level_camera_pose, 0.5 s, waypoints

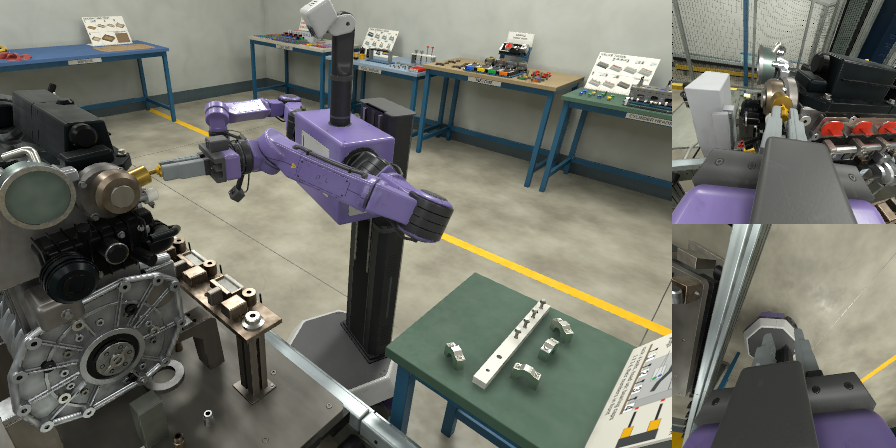R -400 648 1530, 0 100 0, 7 0 100, 30. L -297 322 755, -85 0 -53, -53 0 85, 11. Base. Camera 823, 2 49 87, 100 -3 0
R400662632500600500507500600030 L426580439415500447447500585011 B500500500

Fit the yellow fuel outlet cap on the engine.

L424581439419500442442501581000
